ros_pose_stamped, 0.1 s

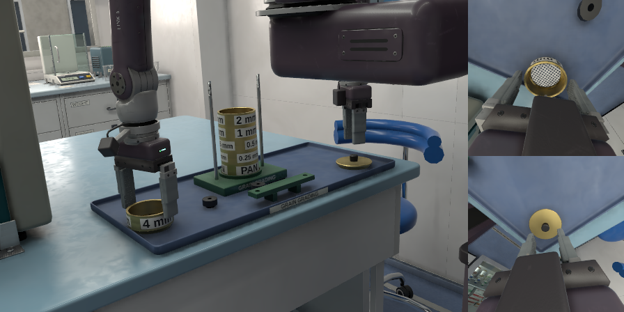R 362 -264 77, -1 0 -100, 86 -50 -1, 45. L 398 264 47, 0 0 -100, -95 -31 0, 94. Base. Camera -346 617 351, 77 -57 -27, -61 -79 -6
right_pose: {position: {x: 0.3620, y: -0.2639, z: 0.0768}, orientation: {x: -0.867, y: -0.498, z: 0.005, w: 0.001}}
right_gripper: {position: 0.0454}
left_pose: {position: {x: 0.3984, y: 0.2640, z: 0.0465}, orientation: {x: -0.809, y: 0.588, z: -0.002, w: 0.001}}
left_gripper: {position: 0.0936}
base: {forward: 0.0000, left: 0.0000, turn_left: 0.000}

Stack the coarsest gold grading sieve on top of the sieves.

right_pose: {position: {x: 0.3620, y: -0.2641, z: 0.0767}, orientation: {x: -0.867, y: -0.498, z: 0.005, w: 0.002}}
left_pose: {position: {x: 0.3990, y: 0.2637, z: 0.0319}, orientation: {x: -0.809, y: 0.588, z: -0.003, w: 0.002}}
base: {forward: 0.0001, left: -0.0001, turn_left: 0.000}
